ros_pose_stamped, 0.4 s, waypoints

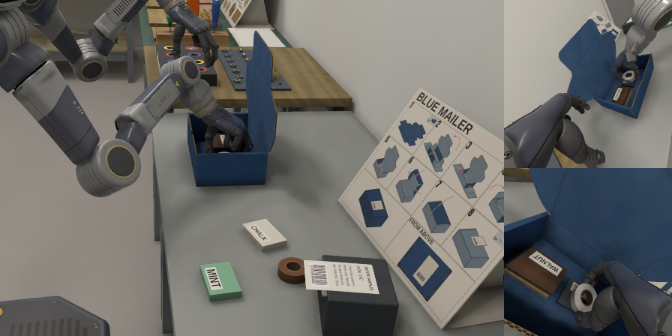R 542 -44 38, 0 0 -100, 100 -7 0, 49, tips 15 11 124, 24 75 125, 7 76 125, -10 43 56, -22 42 51. L 501 225 192, 6 -6 -100, -78 62 -8, 82, tips 15 2 124, 23 -95 126, 6 -95 125, -10 -40 66, -21 -39 59. Base. Camera 255 -1266 649, 25 86 -45, 97 -24 7
right_pose: {position: {x: 0.5418, y: -0.0444, z: 0.0377}, orientation: {x: 0.732, y: 0.681, z: 0.000, w: 0.001}}
right_gripper: {position: 0.0494}
right_thumb: {thumb_x: 0.0145, thumb_y: 0.0111, thumb_z: 0.1242}
right_index: {index_x: 0.0240, index_y: 0.0746, index_z: 0.1252}
right_middle: {middle_x: 0.0067, middle_y: 0.0763, middle_z: 0.1254}
right_ring: {ring_x: -0.0101, ring_y: 0.0433, ring_z: 0.0556}
right_little: {little_x: -0.0221, little_y: 0.0423, little_z: 0.0506}
left_pose: {position: {x: 0.5009, y: 0.2246, z: 0.1924}, orientation: {x: -0.432, y: 0.901, z: -0.038, w: 0.014}}
left_gripper: {position: 0.0819}
left_thumb: {thumb_x: 0.0150, thumb_y: 0.0018, thumb_z: 0.1243}
left_index: {index_x: 0.0232, index_y: -0.0947, index_z: 0.1258}
left_middle: {middle_x: 0.0059, middle_y: -0.0955, middle_z: 0.1254}
left_ring: {ring_x: -0.0099, ring_y: -0.0404, ring_z: 0.0659}
left_little: {little_x: -0.0212, little_y: -0.0388, little_z: 0.0594}
base: {forward: 0.0000, left: 0.0000, turn_left: 0.000}

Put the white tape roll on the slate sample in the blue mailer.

right_pose: {position: {x: 0.5418, y: -0.0444, z: 0.0376}, orientation: {x: 0.732, y: 0.681, z: -0.001, w: 0.000}}
right_gripper: {position: 0.0677}
right_thumb: {thumb_x: 0.0146, thumb_y: 0.0005, thumb_z: 0.1243}
right_index: {index_x: 0.0239, index_y: 0.0893, index_z: 0.1253}
right_middle: {middle_x: 0.0067, middle_y: 0.0900, middle_z: 0.1254}
right_ring: {ring_x: -0.0101, ring_y: 0.0423, ring_z: 0.0576}
right_little: {little_x: -0.0221, little_y: 0.0413, little_z: 0.0516}
left_pose: {position: {x: 0.5010, y: 0.2247, z: 0.1924}, orientation: {x: -0.432, y: 0.901, z: -0.038, w: 0.015}}
left_gripper: {position: 0.0822}
left_thumb: {thumb_x: 0.0150, thumb_y: 0.0017, thumb_z: 0.1243}
left_index: {index_x: 0.0233, index_y: -0.0947, index_z: 0.1257}
left_middle: {middle_x: 0.0059, middle_y: -0.0953, middle_z: 0.1254}
left_ring: {ring_x: -0.0099, ring_y: -0.0407, ring_z: 0.0652}
left_little: {little_x: -0.0209, little_y: -0.0390, little_z: 0.0586}
base: {forward: 0.0000, left: -0.0002, turn_left: 0.000}
